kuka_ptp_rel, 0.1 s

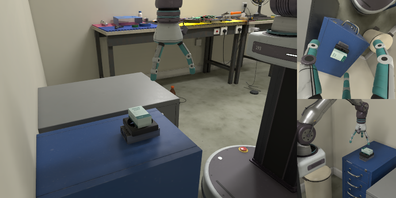R joints 5 45 88 47 -95, 478 -38 802, 0 0 -100, 0 100 0, 119, tips 0 -69 123, 59 34 123, -59 34 123. Torso joints 524. Camera 772 485 983, -37 -83 -41, -91 42 -2

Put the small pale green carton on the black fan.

END
